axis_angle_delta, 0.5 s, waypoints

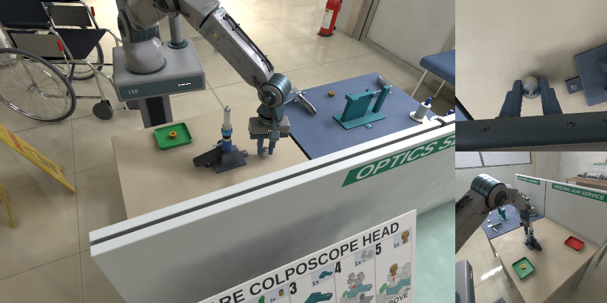R 592 311 25, -1 0 -100, -19 -98 0, 23. Base. Camera 1160 16 676, -66 20 -72, 28 96 1

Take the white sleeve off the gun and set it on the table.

position: -0.1 0.0 -0.9; gripper: 4.4
base: 0.0 0.0 0.0
